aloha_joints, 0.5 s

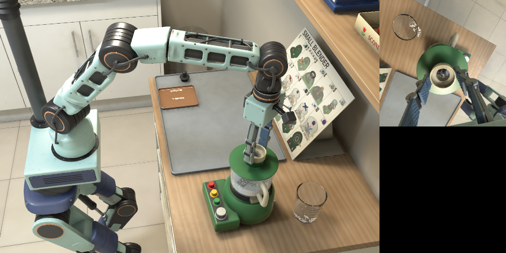R joints 36 34 23 64 -16 86 33, 547 -242 254, -3 -6 -100, -75 -66 6, 56. Torso joints 336. Base. Camera 246 -964 1080, 12 71 -70, 99 -16 0
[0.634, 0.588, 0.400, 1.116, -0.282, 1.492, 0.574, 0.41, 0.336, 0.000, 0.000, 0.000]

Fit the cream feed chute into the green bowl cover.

[0.634, 0.588, 0.400, 1.116, -0.282, 1.492, 0.574, 0.51, 0.336, 0.000, 0.000, 0.000]
